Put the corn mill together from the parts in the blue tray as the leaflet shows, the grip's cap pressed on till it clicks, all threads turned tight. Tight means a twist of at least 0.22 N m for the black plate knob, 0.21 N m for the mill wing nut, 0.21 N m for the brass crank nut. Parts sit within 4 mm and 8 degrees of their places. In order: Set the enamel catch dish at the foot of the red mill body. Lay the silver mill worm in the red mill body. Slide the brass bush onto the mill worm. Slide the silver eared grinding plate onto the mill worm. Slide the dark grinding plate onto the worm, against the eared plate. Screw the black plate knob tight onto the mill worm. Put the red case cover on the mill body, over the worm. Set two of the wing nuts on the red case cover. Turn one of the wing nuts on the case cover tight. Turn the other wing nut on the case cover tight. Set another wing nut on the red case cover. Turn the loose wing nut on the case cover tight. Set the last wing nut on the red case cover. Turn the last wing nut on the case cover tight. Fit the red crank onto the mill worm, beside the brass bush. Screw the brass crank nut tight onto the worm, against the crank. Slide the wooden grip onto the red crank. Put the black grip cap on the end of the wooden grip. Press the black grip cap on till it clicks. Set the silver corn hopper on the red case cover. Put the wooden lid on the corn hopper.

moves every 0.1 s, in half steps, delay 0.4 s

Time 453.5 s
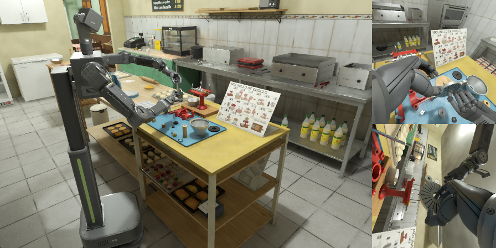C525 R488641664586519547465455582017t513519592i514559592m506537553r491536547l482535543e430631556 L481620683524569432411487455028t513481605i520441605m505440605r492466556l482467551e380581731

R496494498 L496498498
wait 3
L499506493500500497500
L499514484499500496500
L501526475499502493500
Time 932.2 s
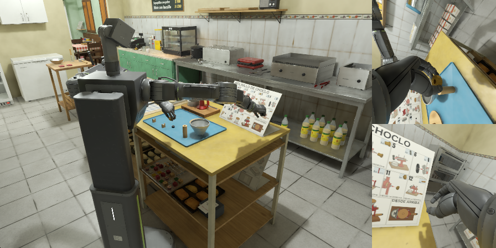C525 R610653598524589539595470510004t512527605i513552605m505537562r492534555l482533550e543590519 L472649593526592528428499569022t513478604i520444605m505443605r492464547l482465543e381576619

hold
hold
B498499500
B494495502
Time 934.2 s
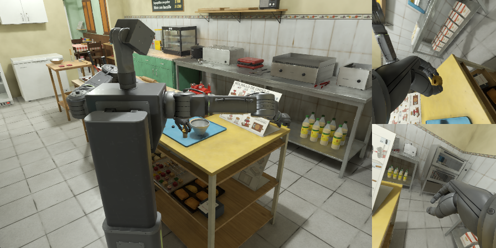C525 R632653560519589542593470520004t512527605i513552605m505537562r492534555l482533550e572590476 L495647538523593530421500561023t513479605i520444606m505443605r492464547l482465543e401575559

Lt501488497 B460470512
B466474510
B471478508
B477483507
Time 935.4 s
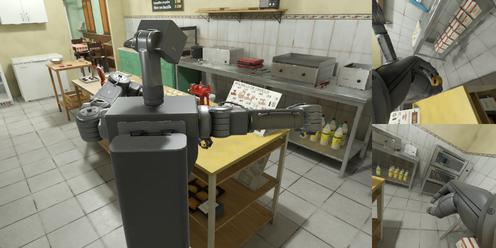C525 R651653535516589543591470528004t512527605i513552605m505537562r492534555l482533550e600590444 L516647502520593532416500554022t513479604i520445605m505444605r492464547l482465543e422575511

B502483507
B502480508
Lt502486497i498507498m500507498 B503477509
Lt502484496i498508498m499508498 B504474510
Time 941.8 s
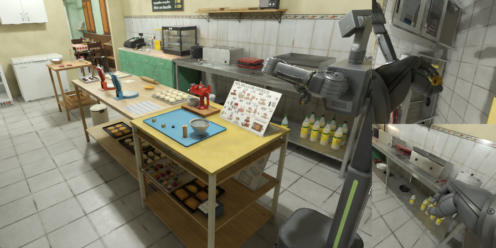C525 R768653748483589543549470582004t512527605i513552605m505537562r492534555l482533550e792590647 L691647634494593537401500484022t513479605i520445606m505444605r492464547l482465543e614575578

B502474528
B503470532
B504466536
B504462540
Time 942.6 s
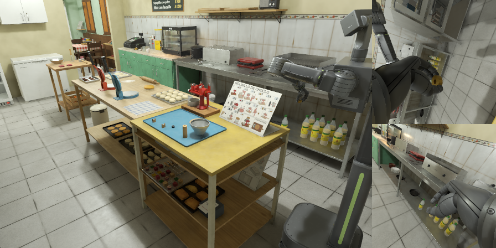C525 R747653772476589539535470589004t512527605i513552605m505537562r492534555l482533550e787590676 L690647646487593536405500468022t513479605i520445606m505444605r492464547l482465543e624575578

B506448555
B507446558
B508444560
Lt501486496 B508442561
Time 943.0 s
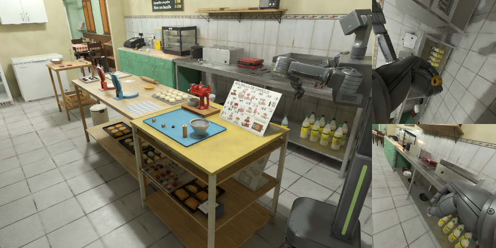C525 R728653788471589536523470593004t512527605i513552605m505537562r492534555l482533550e781590695 L688647656483593534410500456022t512479605i520445605m505443605r492464547l482465543e630575580

Lt502484495i499507498m500508497 B508441562
Lt502483495i499508498 B508441563
B508440563
Lt501489497i499506499m500506498 B508440563
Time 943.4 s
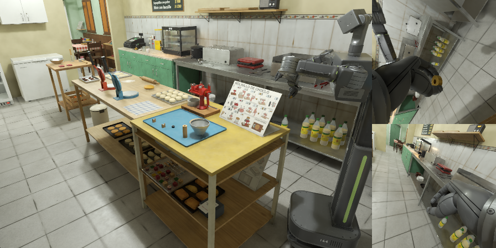C525 R699653806465589530506470595004t512527605i513552605m505537562r492534555l482533550e768590723 L683647669477593530420500440022t512479605i520445605m506443605r492464547l482465543e639575583

Lt501488497 B508441563
Lt501486496i498507498m499507497 B508441562
Lt502484496i498508498 B508442561
Lm499508498 B507444560
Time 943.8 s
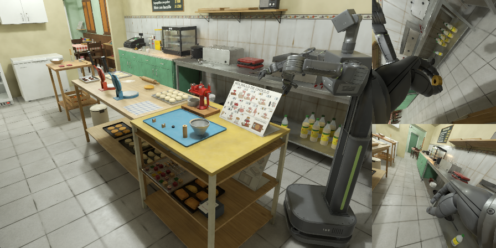C525 R665653819460589523488470595004t512527605i513552605m505537562r492534555l482533550e749590751 L675647681472593525433500426022t513478604i520445605m506443605r492464547l482465543e649575589

Lm500508498 B507445559
Lt501488497i499506498m500506498 B507447557
B507449554
Lt501487496 B506452551
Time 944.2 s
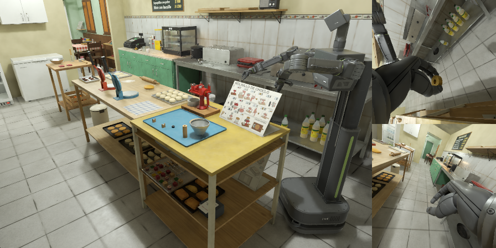C525 R629653825457589515470470591004t512527605i513552605m505537562r492534555l482533550e724590774 L665647692468593519448500415022t513479604i519445606m505444605r492464547l482465543e657575596

Lt501485496i499507498m500507497 B505455548
Lt501486497m500506498 B505458545
Lt501488497i499506499 B505461541
B504464537
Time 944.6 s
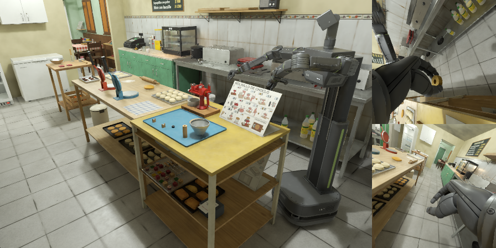C525 R597653825455589507455470584004t512527605i513552605m505537562r492534555l482533550e699590791 L655647699465593513463500407022t513479604i519444605m505443605r492464547l482465543e663575604

B503468534
Lt501487497 B503472530
Lt501486496i499507498m500507498 B503476525
Lt501484496i499508498 B502481520
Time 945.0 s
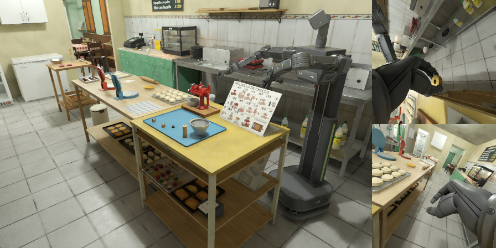C525 R571653821454589501444470578004t512527605i513552605m505537562r492534555l482533550e676590801 L646647704463593509476500403023t513479605i519444606m505443605r492464547l482465543e667575610

Lt501483495m500508497 B501486516
B501490511
B500494506
B501496502
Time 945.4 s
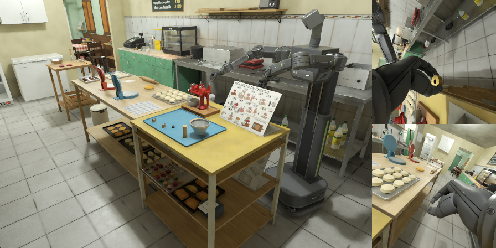C525 R555653817454589497438470572004t512527605i513552605m505537562r492534555l482533550e661590806 L640647707463593505484500401022t513479604i519444606m506443605r492464547l482465543e669575615

B503493498
B508485495
B513476493
B517468491
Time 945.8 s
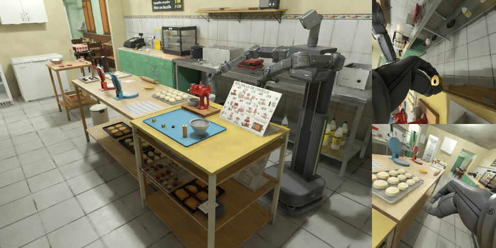C525 R550653815454589496436470571004t512527605i513552605m505537562r492534555l482533550e655590808 L638647707463593504487500401022t513478604i519444606m506443605r492464547l482465543e670575617

B520460489
Lt501486496i499507498m499507497 B523454488
Lt501485496i499508498m499508497 B525450487
Lt502484495 B527447486
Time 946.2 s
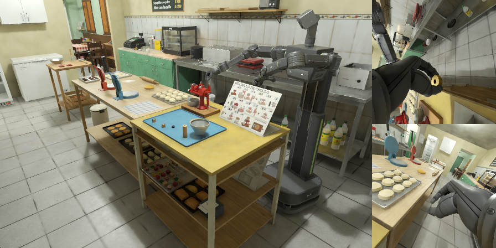C525 R544653824454589497437470572004t512527605i513552605m505537562r492534555l482533550e647590815 L629647715463593505485500401022t513478604i519444606m506443605r492464547l482465543e659575626

Lt501486496i499507498m500507498 B528446485
Lt501488497i500506498m500506498 B527446485
B526448486
Lt501486496i499507498m500507497 B525451487
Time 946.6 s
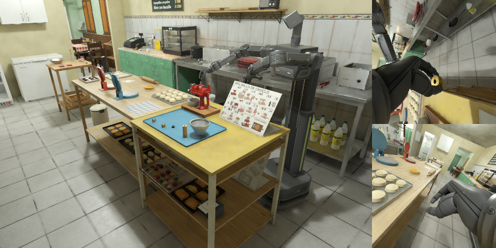C525 R532653844454589499440470574004t512527605i513552605m505537562r492534555l482533550e637590829 L613647733463593506482500402022t513479604i519444606m505443605r492464547l482465543e643575639

Lt501484496i499508498m500508497 B523456488
B519463489
B515470491
B511478494
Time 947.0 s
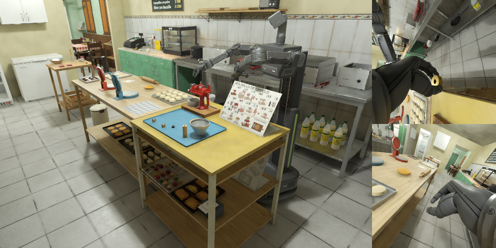C525 R518654870454589500443470577004t512527605i513552605m505537562r492534555l482533550e622590850 L594647754463593508477499403022t513479604i520444605m505443605r492464547l482465543e620575659

B507487497
hold
hold
hold
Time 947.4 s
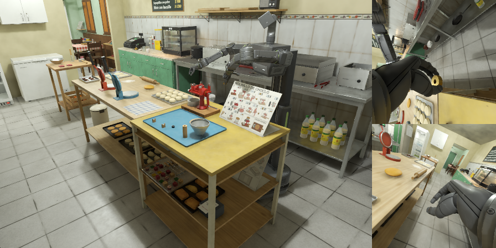C525 R509654887454589502445470578004t512527605i513552605m505537562r492534555l482533550e613590865 L582647769464593509474499403022t513479605i520445606m505444605r492464547l482465543e604575674

hold
hold
hold
hold
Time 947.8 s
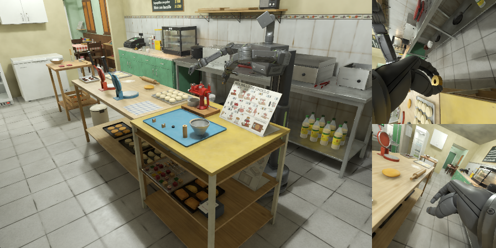C525 R509653888454589502446470578004t512527605i513552605m505537562r492534555l482533550e611590868 L581647770463593509474500403022t513479605i520445606m505444605r492464547l482465543e601575677

hold
hold
Le499526492
Lt502483495i498508498e500562481
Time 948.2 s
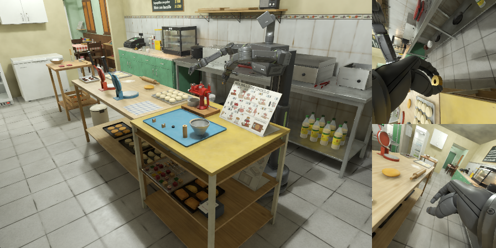C525 R508654889454589502446470578004t512527605i513552605m505537562r492534555l482533550e610590868 L580647771464593509474499403022t513479605i520445606m505444605r492464547l482465543e600575678

Re497504499 L503500501e503598472
Le508616474
Le514618479
Le520620489
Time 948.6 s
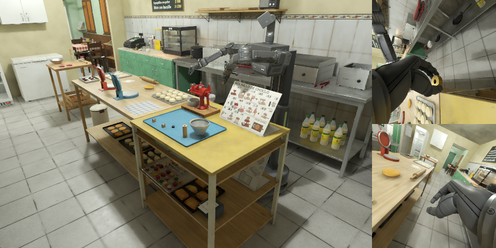C525 R508653888454589502446470578004t512527605i513552605m505537562r492534555l482533550e611590868 L581647771463593509474500403022t513479605i520445606m505444605r492464547l482465543e600576677

Le521606499
hold
hold
hold
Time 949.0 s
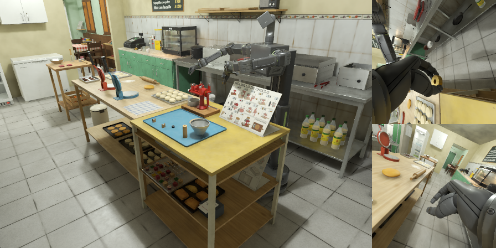C525 R508653888454589502446470578004t512527605i513552605m505537562r492534555l482533550e611590868 L581647771464593509474500403022t513478604i520445606m505443605r492464547l482465543e602598672

hold
R503496497t500499500 L503498497
R503490491500496500500t500493500i499506500 L504494494499498498500
R503482478501492502500t500488500i499512500 L505490490500494494500
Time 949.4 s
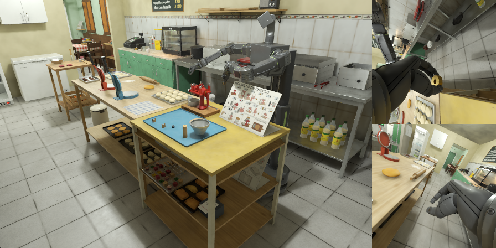C525 R508653889454589502446470578004t512527605i513552605m505537562r492534555l482533550e610590868 L581647771464593509474499403022t513478604i520445606m505443605r492464547l482465543e604606672

R503466457501484502500t501484500i500516500 L507484483499488485500
R503450438499478504500t500487500i500513500 L509478476499484477500
R500434418499470504500 L512470466497478472500
R501422403498464507500 L513464462497474465500
R501416394498460507500 L513462458496472463500
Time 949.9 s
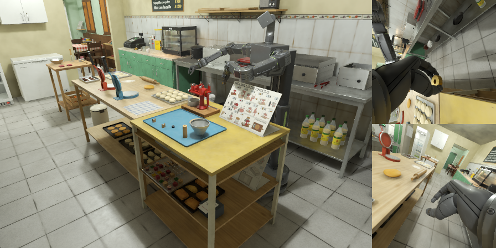C525 R508652887454589501444470577013t512522605i512557605m505537562r492534555l482533550e611590868 L581647770465593509475500403022t513478604i520445606m505443605r492464547l482465543e604606672

R500412391498458507500 L513462456496470461500
R499412389498458507500 L513462458496470461500
R499414389500458506500 L513462456498470461500
R500418386500456506500 L513462458498470461500
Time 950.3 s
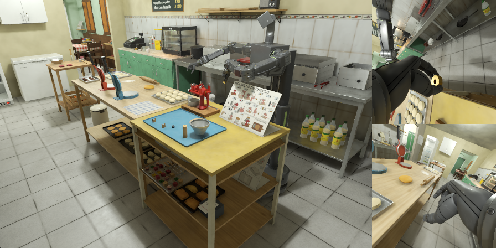C525 R508641873452587493432468566032t512509605i512570605m505537562r492534555l482533550e617587871 L583642764481598504489502401022t513478604i520445606m505443605r492464547l482465543e605603668

R499422382498456507500 L513464456498470461500
R499430376498454507500 L513464456496470461500
R498442372498452507500 L513464456496472461500
R497458370499452509500 L511464458496472461500
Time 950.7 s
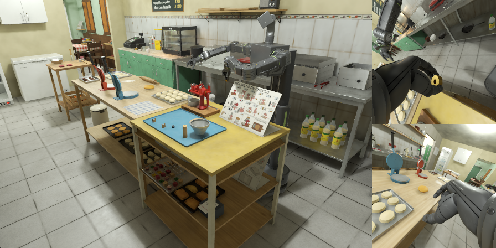C525 R507629857452586483421466551032t512509605i512570605m505537562r492534555l482533550e619586871 L585637758500600501504501400022t513478604i520445606m505443605r492464547l482465543e606601664

R499474370499450509500 L509468463496470461500
R498490368499450509500 L502476480496468463500e501472491
R499504370498450507500 L492484501497466465500t501488497i499506498m500505498e494468502
R497520370496452508500 L481492525495466466500e481474525
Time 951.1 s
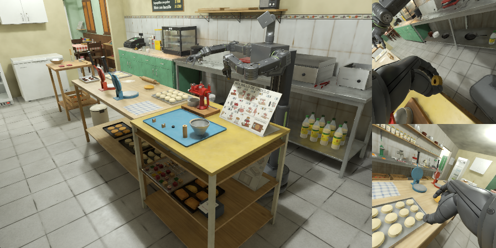C525 R507617834456584469411463527032t512509605i512570605m505537562r492534555l482533550e616586870 L588630750525597501523495403022t513478604i520445606m505443605r492464547l482465543e609598658

R497536370496452508500 L473502540494464468500e475486540
R496552373498454507500 L475508532494462470500e481494532
R496562375498454507500e429512456 L480510511495462472500
R499566376498456507500e428522448 L494510470495460472500t501486496i499507498m500507498
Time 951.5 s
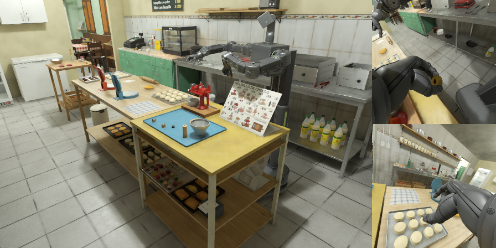C525 R506615814462582458409459504032t512509605i512570605m505537562r492534555l482533550e611586868 L588626747542590505537488408022t513479604i519444606m505443605r492464547l482465543e609595657

R500568378499456509500e433542444 L504510435495460472500t501488497i499506499m500506498
R500570378501458508500 L508512415495460472500
R498570380499458509500 L505514414497462472500
R500566391498460507500 L494516426501462470500t501487497i499507498m500507498
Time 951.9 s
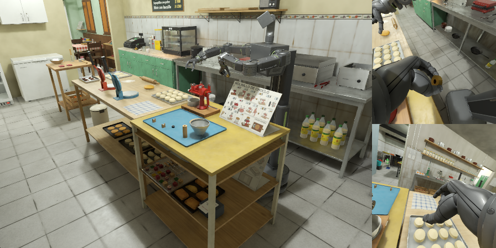C525 R505624790473580447413456477032t512509605i512570605m505537562r492534555l482533550e597589860 L584627753558580514554475419022t513479604i519444605m506443605r492464547l482465543e607594660

R500560405497464505500 L485516442503462472500t501485496i499508498
R502544430497474505500 L475518451505460471500t501488497i500506498m500506498
R503530451499482504500 L473520458506460473500
L472520461506460473500
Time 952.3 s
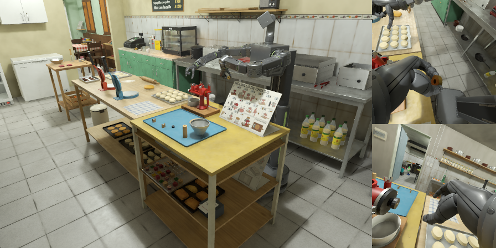C525 R505634772482580442422453459032t512509605i512570605m505537562r492534555l482533550e589598852 L585629742565572525565465432022t513478604i519444606m506443605r492464547l482465543e613595652

R504504486 L470520461506460473500t502488497
L470520461506460473500
L470520461506460475500
L473520463506460475500
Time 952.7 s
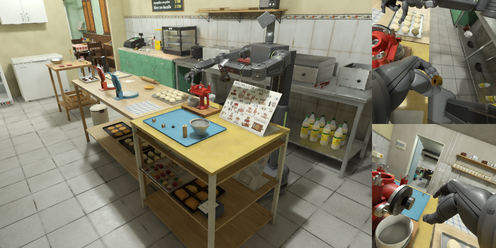C525 R505643759491579439432450447032t512509605i512570605m505537562r492534555l482533550e584610842 L581631733569559542572455447022t513479604i520444605m506443605r492464547l482465543e618598646

L473520463506460475500
L473520463506460473500
L473520463506460473500
L473520463506460473500
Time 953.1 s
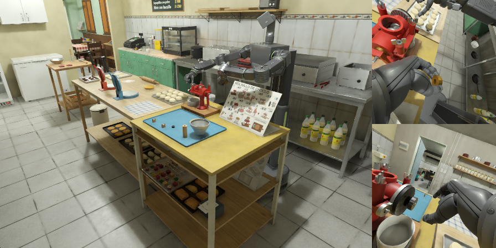C525 R505644758491579439433450445032t512509605i512570605m505537562r492534555l482533550e583611840 L575635727564545562574443464022t513479605i520444605m506443605r492464547l482465543e623601642

L473520463508460472500
L473520463508460472500
L473520465506460475500
L473520465506460475500
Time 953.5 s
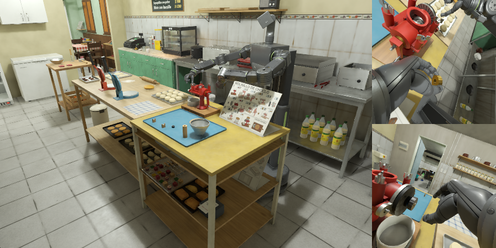C525 R505644758491579439433450445032t512509605i512570605m505537562r492534555l482533550e583611840 L569638721554533577571433479022t513479605i520444605m506443605r492464547l482465543e626604640

L473520465506460475500
L475520464506460473500
L473520465506460473500
L476518466506460473500
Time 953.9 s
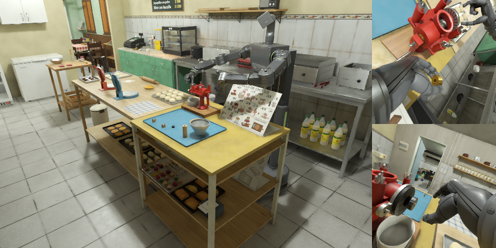C525 R505644758491579439433450445032t512509605i512570605m505537562r492534555l482533550e583611840 L565641716542523588564424490022t513479605i520444605m506443605r492464547l482465543e628605639

L474518466508460472500
L474518466508460472500e505496496
L474518466506460473500
L474518466506460473500
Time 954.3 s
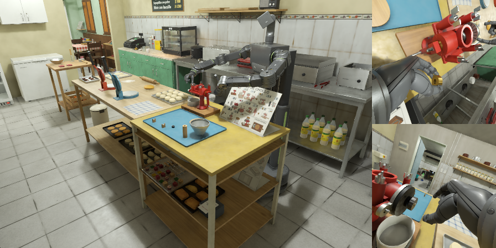C525 R505644758491579439433450445032t512509605i512570605m505537562r492534555l482533550e583611840 L558644710521514597551414502022t513479605i520444605m506443605r492464547l482465543e631606637

L477518468506460475500
L478516472505462477500
L481514475506466479500
L485508480503474484500
